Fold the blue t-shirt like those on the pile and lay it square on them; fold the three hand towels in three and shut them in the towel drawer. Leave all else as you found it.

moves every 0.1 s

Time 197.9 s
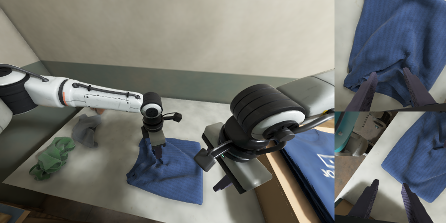C543 R535596275500600500467500594051e605502273 L491623309500600500527500404058e420533295 E500543

L504513495500514500500
L504513495500514500497
L503515496500514500500
L503518496500514500500
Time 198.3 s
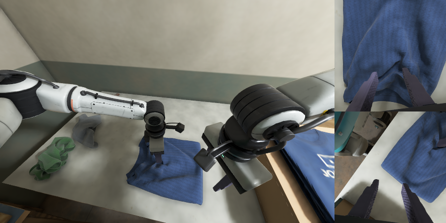C543 R535596275500600500467500594051e605502273 L492629307500600500506500400055e423536296 E500543

L503519497500515500500
L503519497500514500500e506506502
L502516498501511500500e505505501
L502511499501508499500
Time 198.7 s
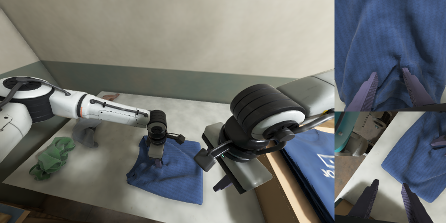C543 R535596275500600500467500594051e605502273 L494637306500600500485500401055e425540297 E500543

L500506499
L500502500500501500500
hold
hold
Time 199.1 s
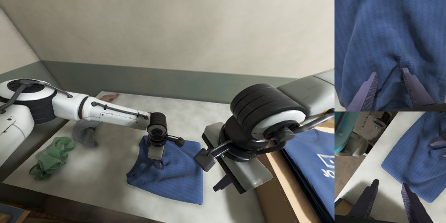C543 R535596275500600500467500594051e605502273 L494639306500600500481500402055e426541297 E500543

hold
L495501501
L491502502
L487502502
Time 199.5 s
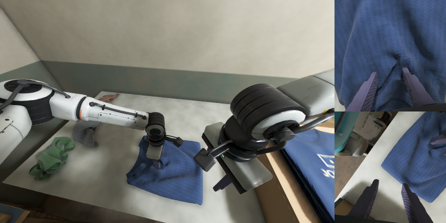C543 R535596275500600500467500594051e605502273 L492639306500600500481500402055e424541296 E500543

L483503503
L481503504
L481503503
L481502503
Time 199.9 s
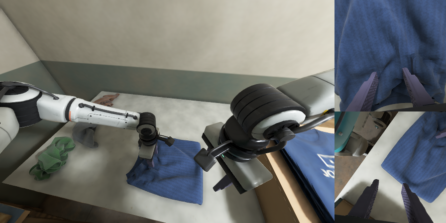C543 R535596275500600500467500594051e605502273 L484640308500600500481500402055e417541294 E500543

L481502504
L481502504e487496495
L481502503
L481501503
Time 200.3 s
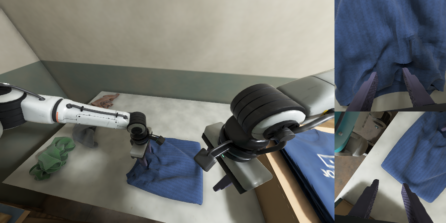C543 R535596275500600500467500595051e605502273 L476641309500600500481500402055e410540292 E500543

L480501504
L478502505
L476502504
L476501504
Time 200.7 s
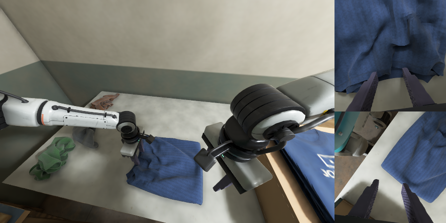C543 R535596275500600500467500594051e605502273 L466642311500600500481500402055e403540288 E500543

L478500504
L483500504
L487501503
L492500502500501500500
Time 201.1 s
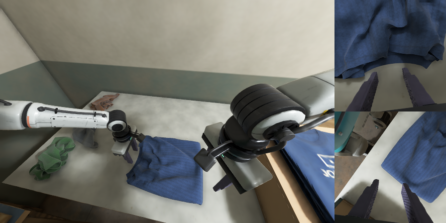C543 R535596275500600500467500594051e605502273 L458642313500600500481500402055e397540284 E500543

L497497501500503500500
L500493502500504500500e501493500
L502490502500504500500
L502487503500504501500
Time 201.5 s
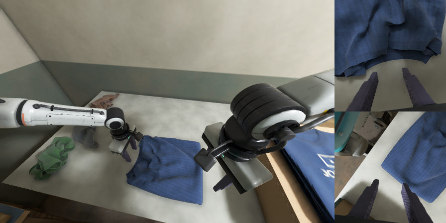C543 R535596275500600500467500594051e605502273 L457640313500600500477500403055e397538284 E500543

L503483504500504500500
L504480505500504500500
L504477505500504500500
L506475506499504500500
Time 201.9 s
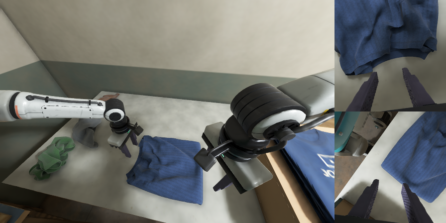C543 R535595275500600500467500594051e605502273 L459630315500600500470501405055e397534284 E500543

L507475506499504500500
L506479504500504500500
L505484503e505491502
L503492502500501500500e504494502
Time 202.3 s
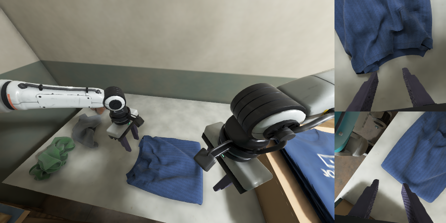C543 R535596275500600500467500595051e605502273 L462621318500600500465500406055e398530284 E500543

Le502497501
hold
L500500500
B500500499
